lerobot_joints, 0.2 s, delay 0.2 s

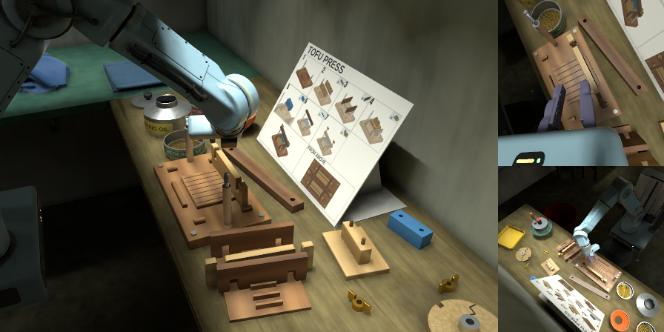R joints 21 34 7 98 29 69 42, 599 -22 184, 18 66 -73, 96 -28 -1, 24. Torso joints 505. Camera 310 -851 669, 32 78 -54, 92 -38 0
{"j1.pos": 21.0, "j2.pos": 34.0, "j3.pos": 6.5, "j4.pos": 98.0, "j5.pos": 28.7, "j6.pos": 69.1, "j7.pos": 42.1, "grip.pos": 34, "t1.pos": 504.6}

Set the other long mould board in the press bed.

{"j1.pos": 24.3, "j2.pos": 26.5, "j3.pos": 2.2, "j4.pos": 107.9, "j5.pos": 40.0, "j6.pos": 60.8, "j7.pos": 46.5, "grip.pos": 34, "t1.pos": 504.6}
